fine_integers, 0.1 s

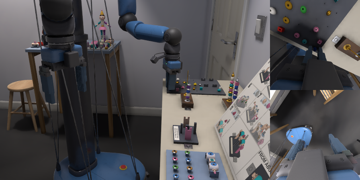R 373 -410 167, 0 0 -100, 0 -100 0, 94. L 390 136 30, 0 0 -100, 77 -63 0, 22. Base. Camera 887 -777 403, -57 74 -36, 80 61 -1
37256,-41003,16749,-31416,1,4,9400,38985,13607,2959,-28382,-13424,65,2172,0,0,0

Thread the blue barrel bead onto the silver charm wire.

37262,-41005,16767,-31416,1,3,9400,38997,13604,2032,-28389,-13426,54,2171,-1,-10,-1
